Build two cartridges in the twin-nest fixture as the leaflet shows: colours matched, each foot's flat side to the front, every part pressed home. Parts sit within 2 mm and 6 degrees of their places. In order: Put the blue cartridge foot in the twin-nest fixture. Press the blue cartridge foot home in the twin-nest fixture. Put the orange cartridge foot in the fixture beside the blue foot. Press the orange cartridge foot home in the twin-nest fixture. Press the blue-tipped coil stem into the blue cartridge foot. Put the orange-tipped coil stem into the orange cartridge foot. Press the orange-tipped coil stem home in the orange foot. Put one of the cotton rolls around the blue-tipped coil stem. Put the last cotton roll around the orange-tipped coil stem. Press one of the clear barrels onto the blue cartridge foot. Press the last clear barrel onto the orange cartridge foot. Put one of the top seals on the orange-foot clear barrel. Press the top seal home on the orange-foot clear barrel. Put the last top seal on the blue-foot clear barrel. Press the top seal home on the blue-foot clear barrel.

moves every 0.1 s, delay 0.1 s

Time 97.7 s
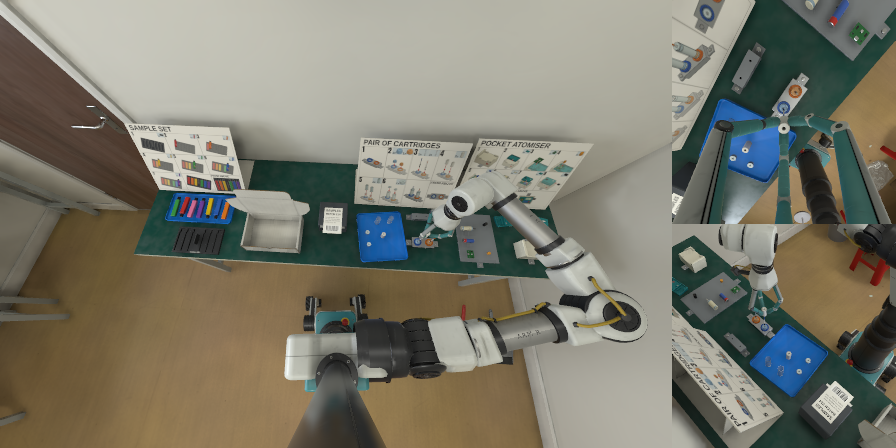C569 R585704317500600499502499400013t500487699i511506699m489506699e639631247

R499505499
R499505499
R499506499
R499507499
R499510499
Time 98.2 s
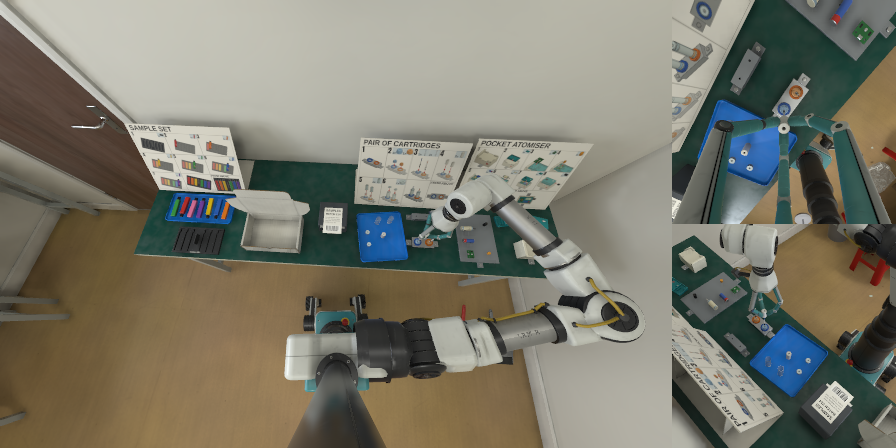C569 R585707317500600500502500400013t500487699i511506699m489506699e639633247

R499513499
R499518499
R499522499
R499523499
R499522499
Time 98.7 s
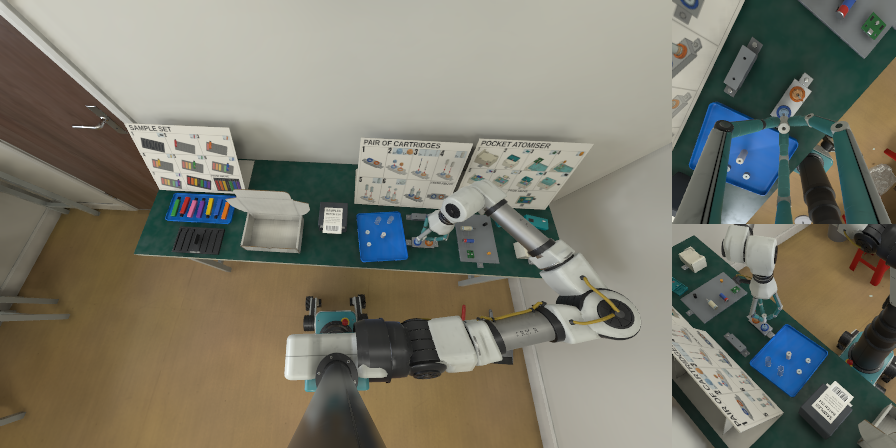C569 R585715317500600500502500400013t500487699i511506699m489506699e639634247

R499518499
R499514499
R499510499
R499507499
R499504499
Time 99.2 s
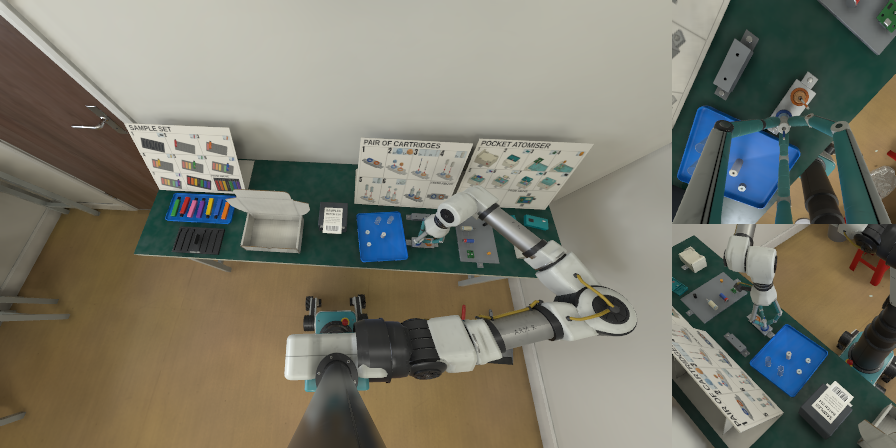C569 R585723317500600500502500400013t500487699i511506699m489506699e640635248

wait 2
R499499499t500505498i494496498m507496497
Rt500502499i498499499m502499499
R499498499t500499500i501500500m499500500
R499497500t500499500i501501500m499500500
R499492499t500498500i502501500m499501500
R499484499t500498500i502501500m498501500
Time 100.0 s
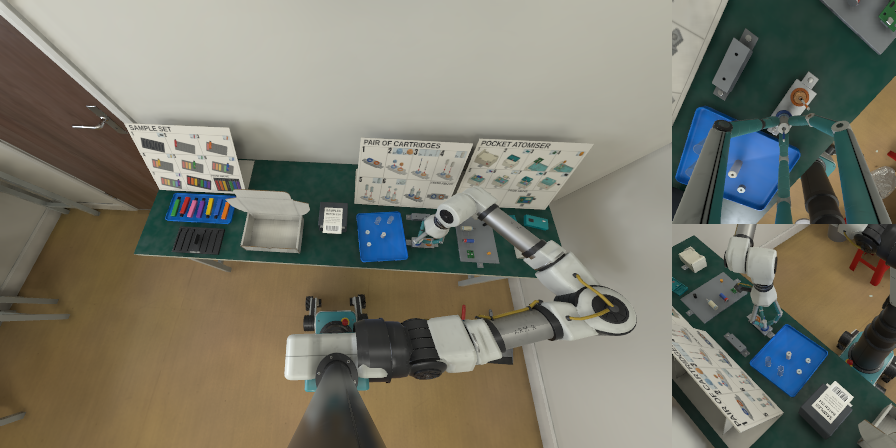C569 R585723317500600500502500400016t500486699i513507699m488507700e640635248

R499474499t500494500i505503500m495503500
R498466499m494503500
R492459500e498490500
R484458502e494481507
R470472506e487469519
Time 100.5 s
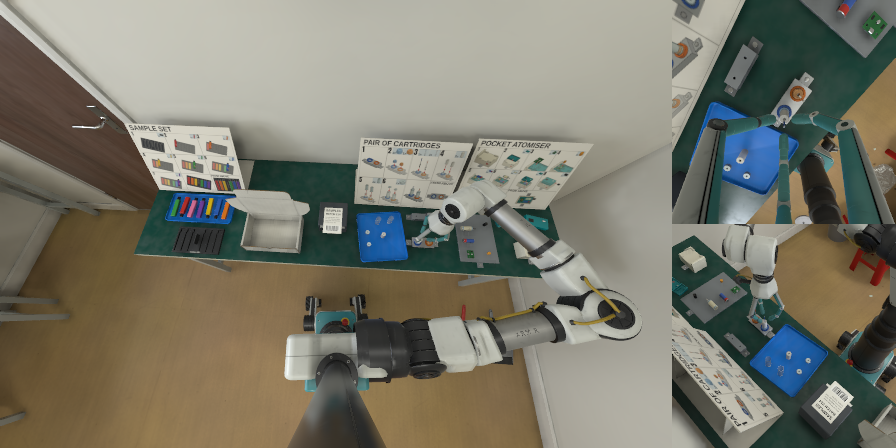C569 R585712317500600500502500400029t500479699i518510699m482510700e639633247

R457491508e480463531
R449508510e475465539
R448517510e473472542
R450523509e473480542
R454526508e472487542
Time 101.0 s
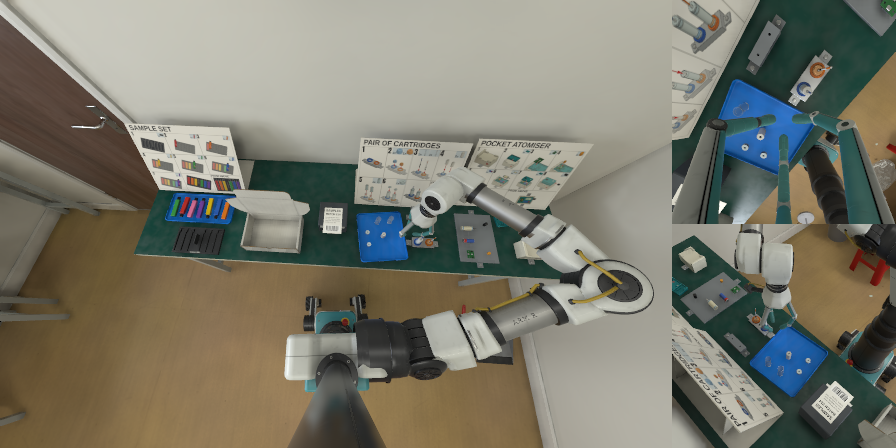C569 R567708321501600500502500400029t500479699i518510699m481510700e629616261

R461526507e475493537
R469523505e480499530
R478518503
R485512501
R492506500
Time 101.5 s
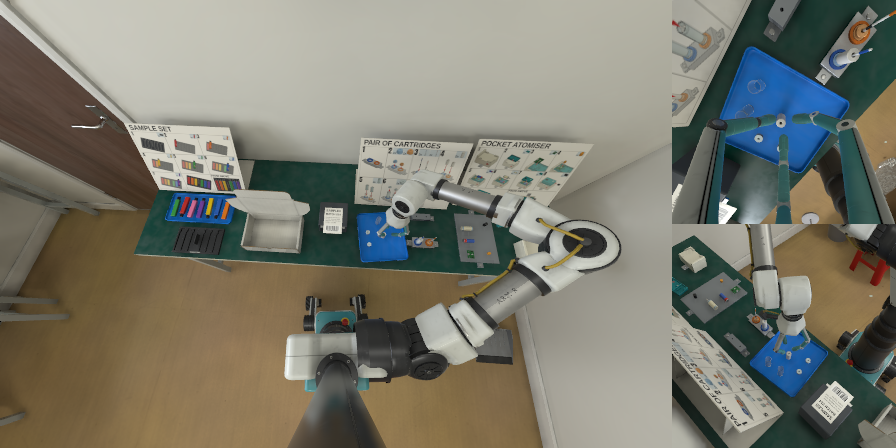C569 R551719324500600500502500400029t500479699i518510699m481510700e618611278

hold
hold
hold
R500503499
R500508498
R499513498
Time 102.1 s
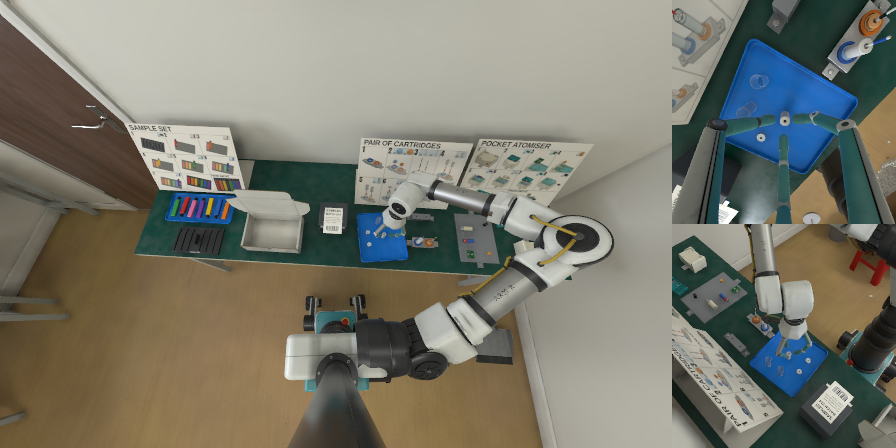C569 R549722325500600500502500400029t500479699i518510699m481510700e617612280

R499515498
R499513499
R499509499
hold
R499501499
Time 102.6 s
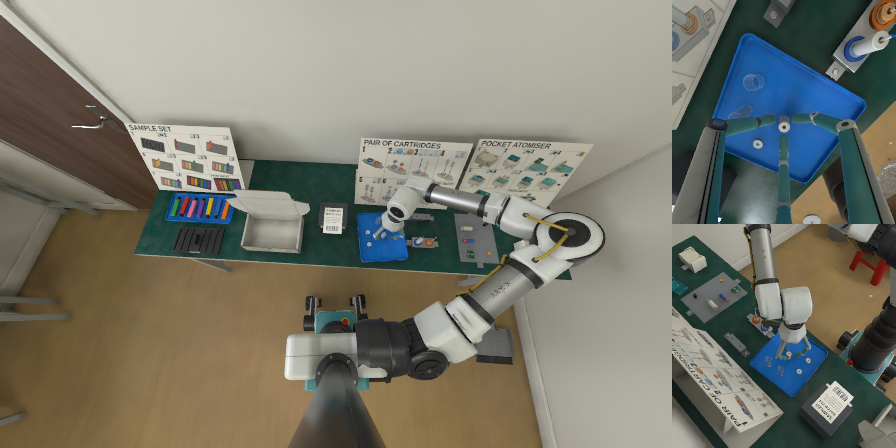C569 R549728325500600500502500400029t500479699i518510699m481510700e616613282

hold
hold
R499499499t500504500i496498500m505498500
R499499499500500499500
Rt500504500i496498500m505498500
Rt500504500i496498500m505497500
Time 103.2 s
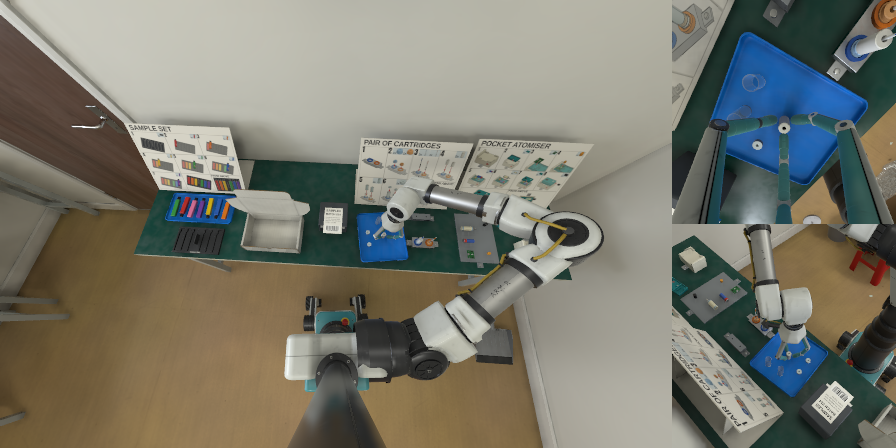C569 R549728325500600500502500400023t500482699i515509699m485509700e616614283

Rt500504500i496498500m504497500
Rt500504500i496498500m504497500
R499495498t500501500i499499499m502499499
R500491498t500504498i493496497m507496497
R503484498t500506498i491495497m510495496
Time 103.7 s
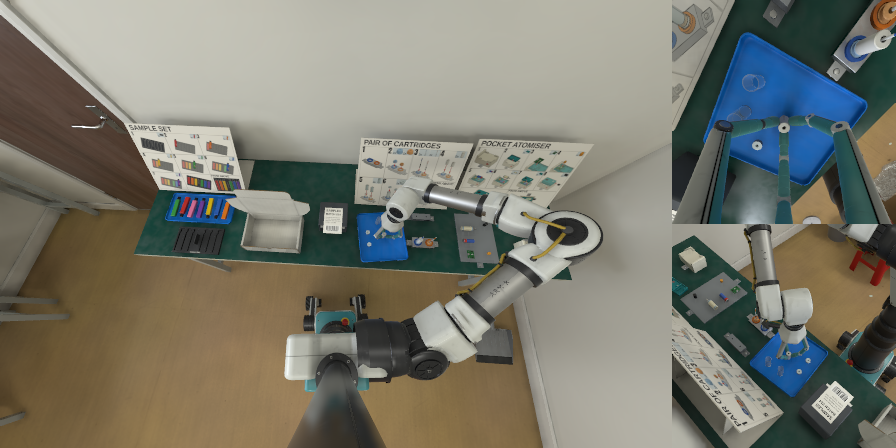C569 R549728324501600500502500400015t500486700i512507700m488507700e615613283

R509478498t500506498m509495497
R519472496i492496497m508495497
R529468494e528510465
R539466492e534515456
R546466491
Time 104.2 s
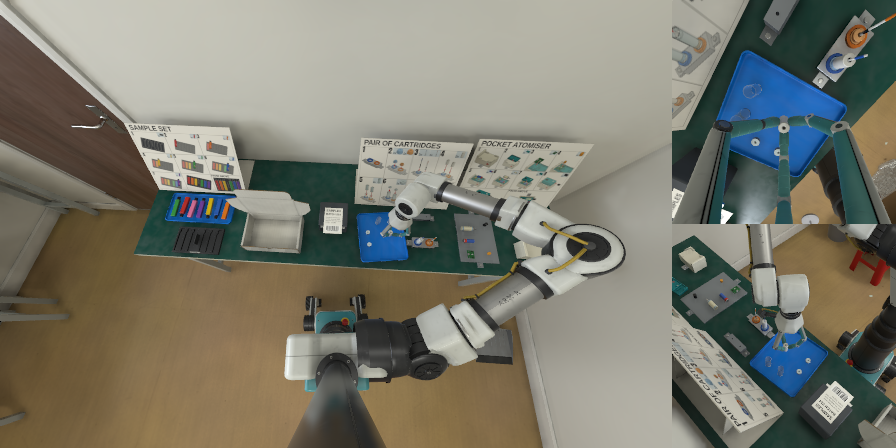C569 R556718323500600500502500400013t500487699i511506699m489506699e622613273

R551469490
R553472490
R555477490
R555482490499500499500
R549490491
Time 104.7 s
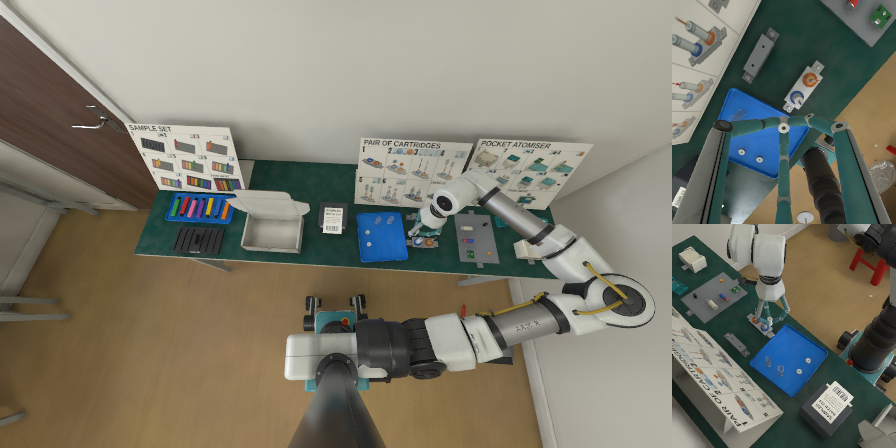C569 R579705320499600501502501400013t500487699i511506699m489506699e636624251

R541497492
R530501494
R519503496
R509502497
R503500498
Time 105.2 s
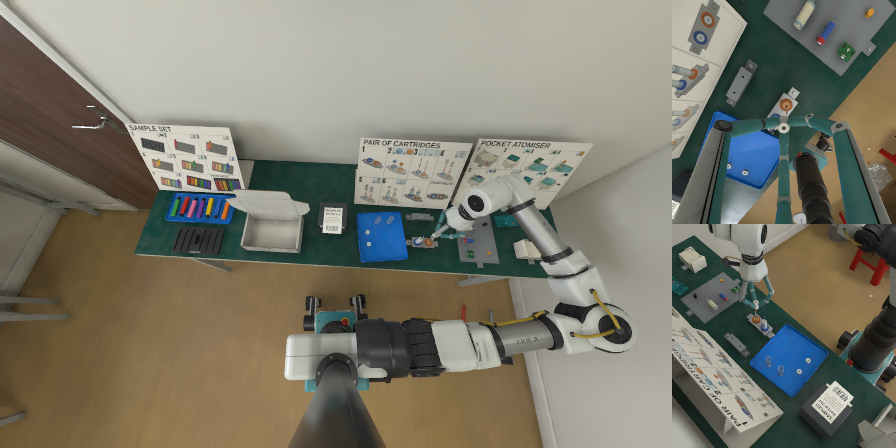C569 R596704317499600500502500400013t500487699i511506699m489506699e641641241

hold
hold
hold
R499501500
R499503500
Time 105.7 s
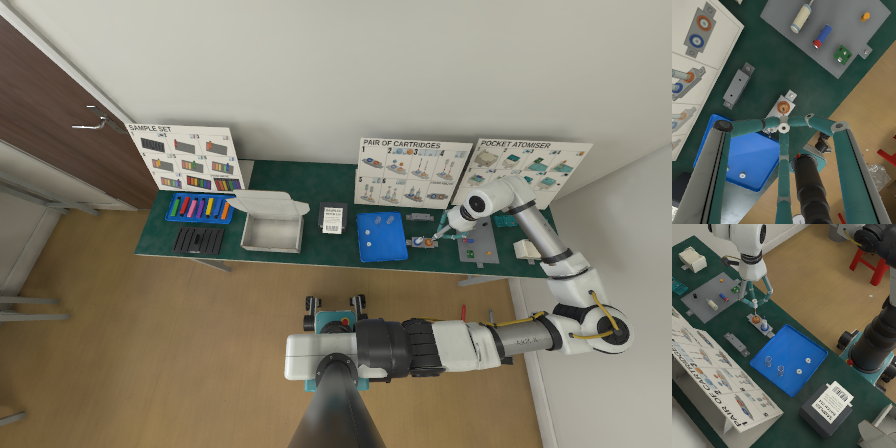C569 R597704317500600500502500400013t500487699i511506699m489506699e642641241

R499505500
R499505499
R498506499
R499507499
R499510499
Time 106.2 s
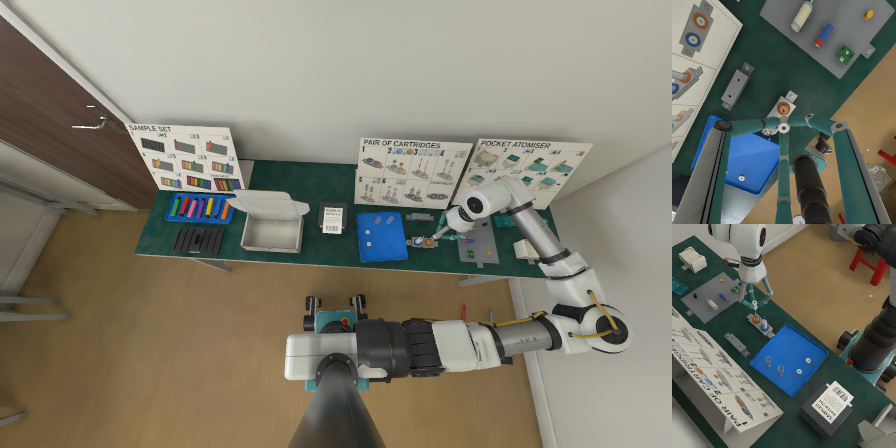C569 R597706317500600500502500400013t500487699i511506699m489506699e642642241

R499513499
R499518499
R499522499
R499523499
R499522499501500500500
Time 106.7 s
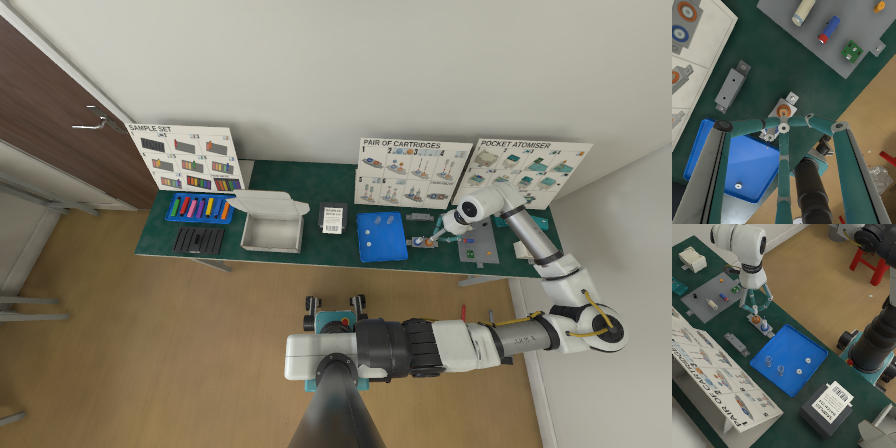C569 R597714317500600499502499400013t500487699i511506699m489506699e642644241

R499518499
R499515499
R499510499
R499506499
R499503500
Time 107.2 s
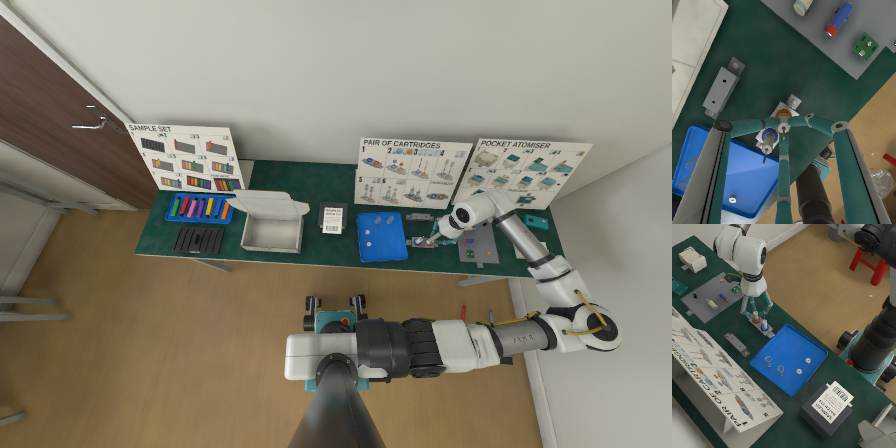C569 R597722317500600500502500400013t500487699i511506699m489506699e642647240

hold
hold
hold
R499499499t500503499i496498499m504497499
Rt500499500i500500501m500499500
R499498499i501500500m499500500
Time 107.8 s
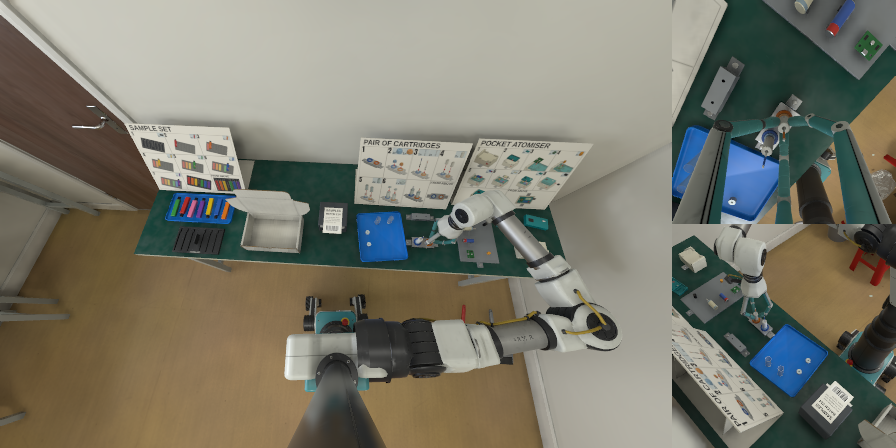C569 R597723317500600500502500400013t500487699i511507699m489506699e642647240

R499497499t500498500i501501500m499501500
R499491499t500498500i502501499m498501500
R499483499t500497500i502502500m498501500
R499470500t500495500i505503500m494503500
R497461500e499491502
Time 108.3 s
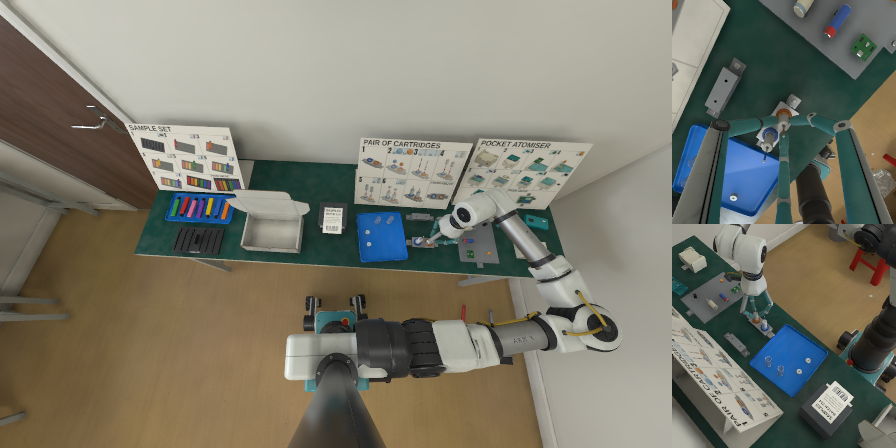C569 R597719317500600500502500400021t500483699i514509699m486508700e642647240

R488455506e496472509
R477456513e490454520
R463469522t500499501e481440534
R453486529
R447502533
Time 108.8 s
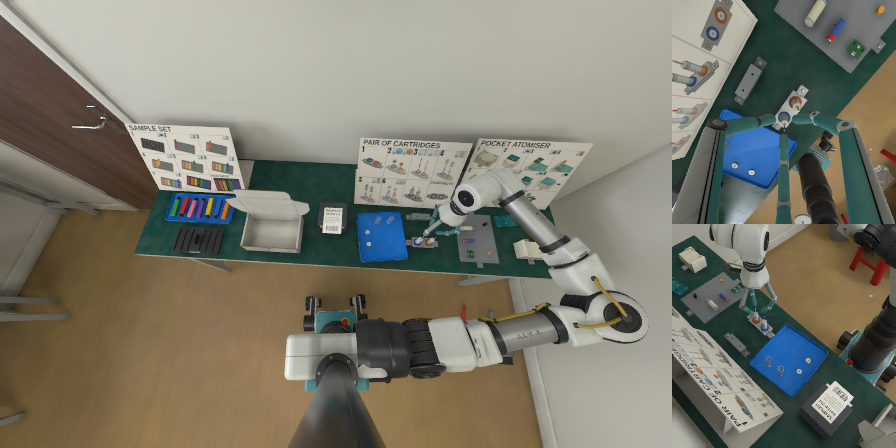C569 R588703322501600500502500400030t500479700i518511699m482510700e639631247

R446512534
R448521532
R451526529
R460527524e474497542
R469526519e480504534
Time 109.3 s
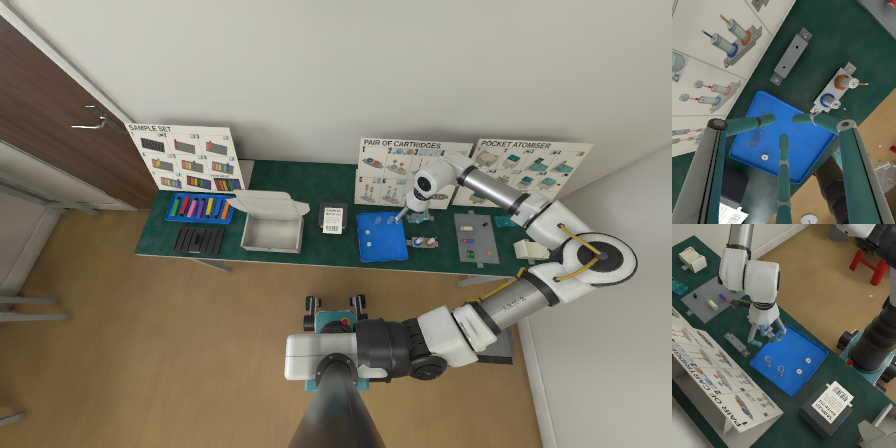C569 R566710337501600499502499400030t500478700i518511699m482510700e623612271

R479521512
R486515508
R492507503
hold
hold
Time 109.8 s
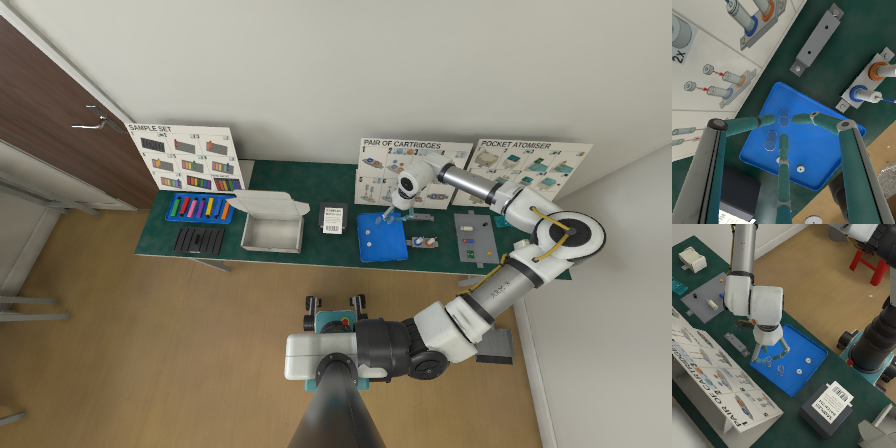C569 R558718342500600500502500400030t500478700i518511699m482510700e615612282

R500499499
hold
hold
hold
R499503499
R499509498
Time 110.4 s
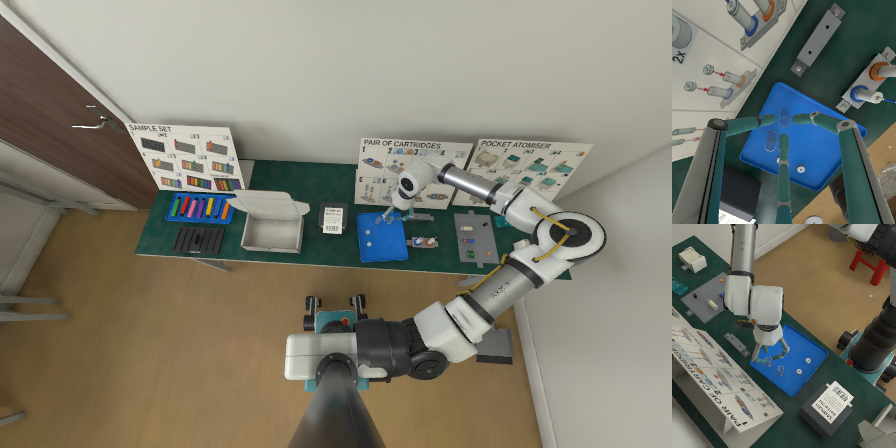C569 R558719342500600500502500400030t500478700i518511699m482510700e616613282

R499515498
R499518499
R499516499
R499511499
hold
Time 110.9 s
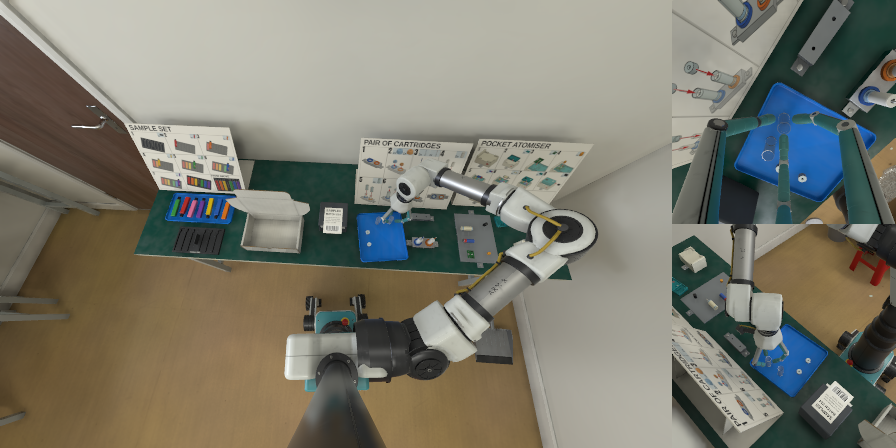C569 R558726342500600500502500400030t500478700i518511699m482510700e615614284

hold
hold
R499500499t500504500i498499500m503499500
Rt500506500i496498500m505497500
R499500499499500500500t500506500
Rt500506500i496498501m505497500
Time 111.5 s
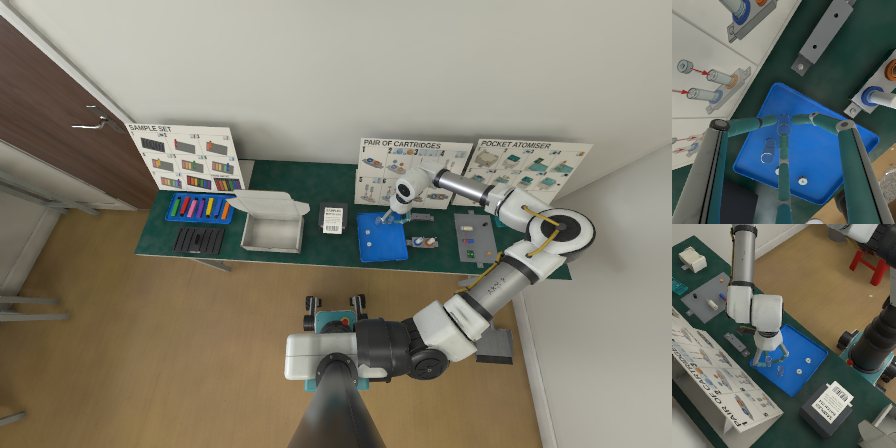C569 R558727342500600500502500400024t500482700i516510699m484509700e615615285

Rt500506500i496498501m505497500
R499498499t500501500i496497500m501500500
R499495499t500505498i495496497m506496497
R500491498t500509496i490494495m511493495
R502484496t500510496
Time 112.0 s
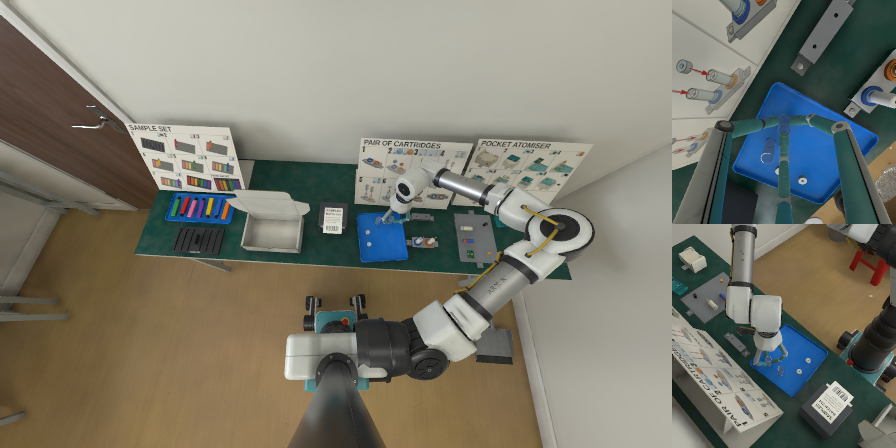C569 R558727342500600499502499400018t500486700i513508700m487508700e615615285

R506479492501501500500
R512472487e516498477
R517467483500502500500t500507498i490493496e522501470
R522461479
R526459476499502500500
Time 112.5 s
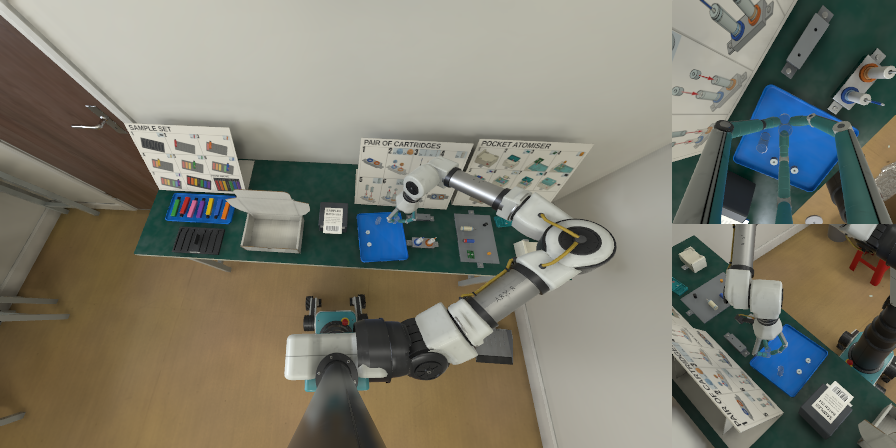C569 R562717338500600500501500400016t500487699i513509699m487508700e620613276

R529458473
R530460471t500510497i489492496m513492495
R532465469499501499500t500511496i487491495m514492494
R533474468499502499500m515491494
R530495471
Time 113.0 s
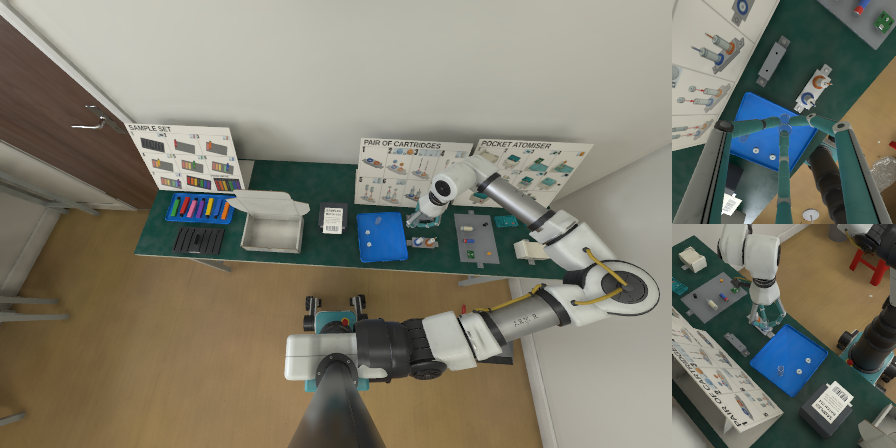C569 R576699326499600500499500400016t500487699i513508699m488507699e631616257

R524517476499502499500i486491495
R514531486
R506533493500502499500e508526495
R500527498
R499519498
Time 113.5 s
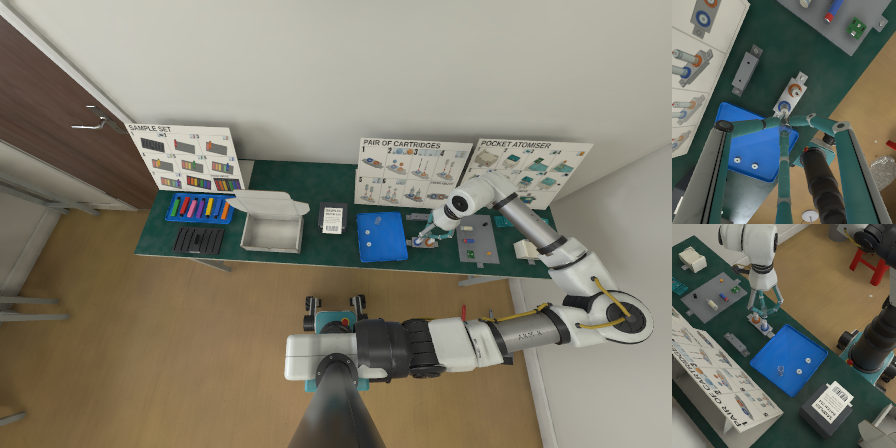C569 R585705317500600500496500400016t500487699i513508699m488507699e638630246

R499509499
hold
hold
hold
R498502500
R498504501
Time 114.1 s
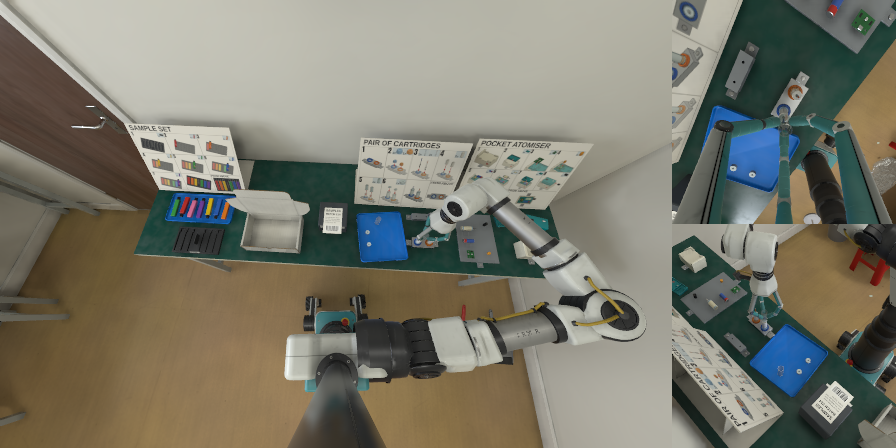C569 R585711317500600500495500400016t500487699i513508699m488507699e639632247

R498506500
R499505500i486490494
R499506499
R499506499
R498509499
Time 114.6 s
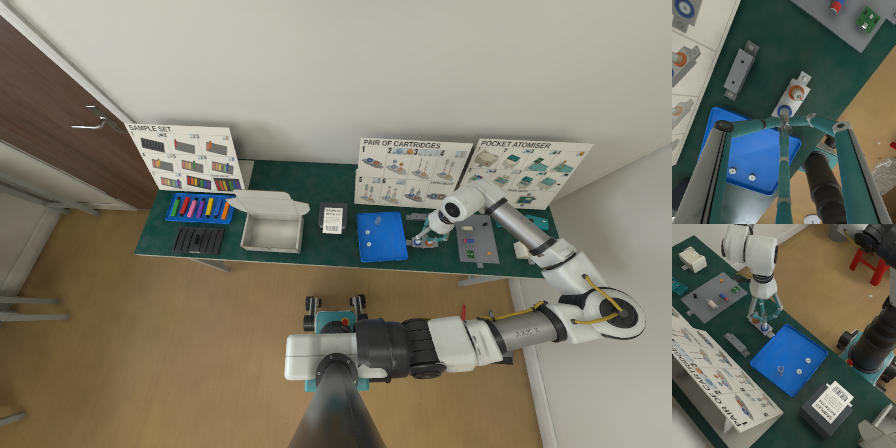C569 R585713318500600500495500400016t500487699i513508699m488507699e639632248

R498511499t500507498i490493496m510494497
R499514499
R499515499
R499513500m510494496
R499510500
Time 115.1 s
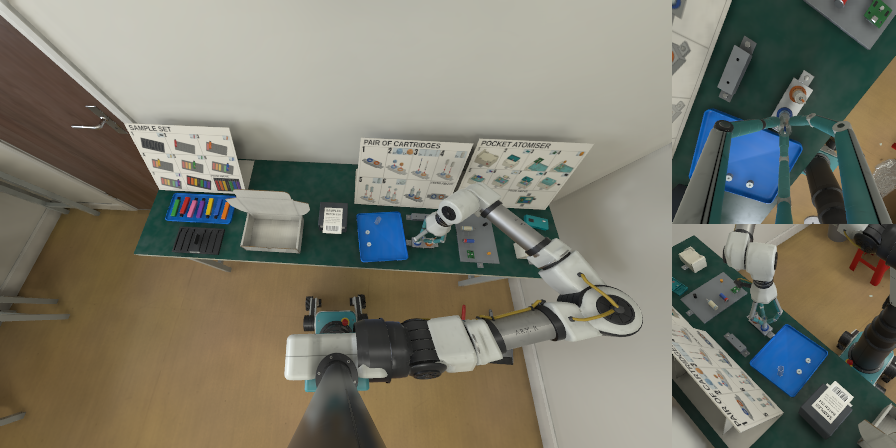C569 R585719318500600500495500400016t500487699i513508699m488507700e639633248

R499508499
R499507499
R499506499t500509498i489492496m511493496
R499506499t500510497i488491495m512493495
R499505499t500511497i486490495m514492495
